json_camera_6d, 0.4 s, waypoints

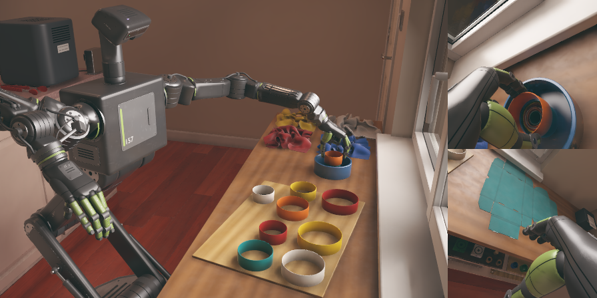R -287 152 925, 1 92 38, 87 19 -46, 96, tips 15 -12 123, 21 106 124, 4 106 125, -13 107 122, -28 104 102. L 413 20 1656, 1 92 38, -100 0 2, 60, tips 15 -9 125, 24 -84 126, 6 -84 126, -10 -43 56, -22 -42 51. Base. Camera 728, -1 -92 -38
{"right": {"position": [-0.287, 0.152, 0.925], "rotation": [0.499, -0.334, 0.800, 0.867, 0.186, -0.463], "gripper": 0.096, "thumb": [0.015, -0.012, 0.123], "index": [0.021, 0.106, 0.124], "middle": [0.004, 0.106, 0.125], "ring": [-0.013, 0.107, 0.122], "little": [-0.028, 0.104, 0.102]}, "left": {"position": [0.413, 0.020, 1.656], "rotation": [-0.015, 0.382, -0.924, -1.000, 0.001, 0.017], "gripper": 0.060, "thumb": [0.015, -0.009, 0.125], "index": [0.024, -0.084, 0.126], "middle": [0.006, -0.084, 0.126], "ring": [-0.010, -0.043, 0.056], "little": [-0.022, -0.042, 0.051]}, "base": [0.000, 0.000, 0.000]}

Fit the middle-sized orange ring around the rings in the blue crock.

{"right": {"position": [-0.287, 0.152, 0.925], "rotation": [0.499, -0.334, 0.800, 0.867, 0.186, -0.463], "gripper": 0.096, "thumb": [0.015, -0.012, 0.123], "index": [0.021, 0.106, 0.124], "middle": [0.004, 0.106, 0.125], "ring": [-0.013, 0.107, 0.122], "little": [-0.028, 0.104, 0.102]}, "left": {"position": [0.412, 0.043, 1.666], "rotation": [-0.015, 0.383, -0.924, -1.000, 0.001, 0.016], "gripper": 0.045, "thumb": [0.015, -0.020, 0.124], "index": [0.024, -0.078, 0.125], "middle": [0.006, -0.078, 0.124], "ring": [-0.010, -0.042, 0.056], "little": [-0.021, -0.042, 0.051]}, "base": [0.000, 0.000, 0.000]}
